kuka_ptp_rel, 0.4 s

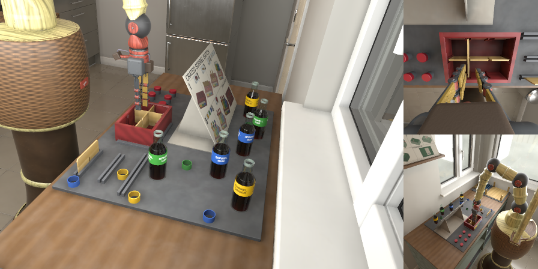R joints 5 16 48 106 2 8 -3, 427 -29 115, 1 0 -100, -6 -100 0, 26. Torso joints 411. Base. Camera 747 -1034 649, -7 84 -53, 99 14 9

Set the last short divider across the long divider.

PTP_REL {A1 8.65, A2 -2.80, A3 -0.90, A4 2.61, A5 -0.21, A6 1.23, A7 -23.91}
